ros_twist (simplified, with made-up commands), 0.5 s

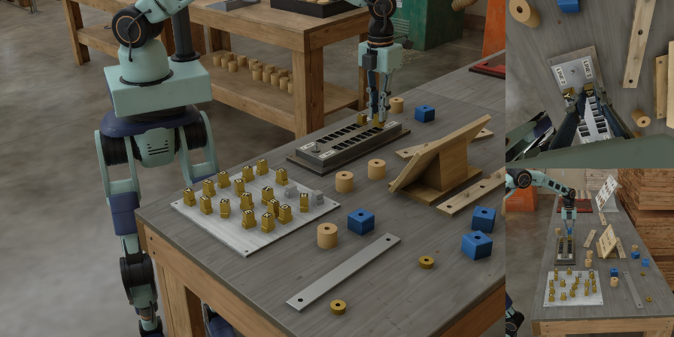R 346 548 76, 0 0 -100, 93 36 0, 19. Base. Camera 1637 -174 704, -85 24 -47, 31 95 -7

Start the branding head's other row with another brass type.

twist: {linear: {x: 0.001, y: -0.001, z: -0.010}, angular: {x: 0.00, y: 0.00, z: 0.00}}
gripper: {position: 0.012}
cmd_vel: {linear: {x: 0.000, y: 0.000}, angular: {z: 0.000}}
